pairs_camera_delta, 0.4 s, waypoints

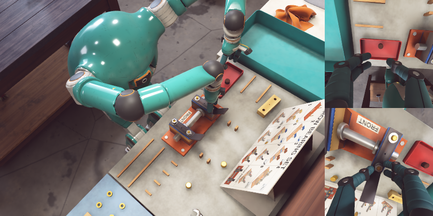R 192 -9 1260, 12 48 87, 24 -87 44, 20, tips 0 -19 146, 12 18 147, -12 18 147. L 270 -185 1307, 10 49 87, -65 69 -31, 34, tips 0 26 145, 12 -25 146, -12 -25 147. Base. Camera 1209, -11 -49 -86

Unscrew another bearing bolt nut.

R: position x=+1 y=+1 z=+1 rotation rx=+0.0 ry=+0.0 rz=-0.1 grip=-13 thumb thumb_x=+0 thumb_y=+4 thumb_z=+0 index index_x=+0 index_y=-10 index_z=+0 middle middle_x=+0 middle_y=-10 middle_z=+0 | L: position x=+0 y=+0 z=+0 grip=-1 thumb thumb_x=+0 thumb_y=+0 thumb_z=+0 index index_x=+0 index_y=+0 index_z=+0 middle middle_x=+0 middle_y=-1 middle_z=+0 | base forward=+0 left=+0 turn_left=+0.0
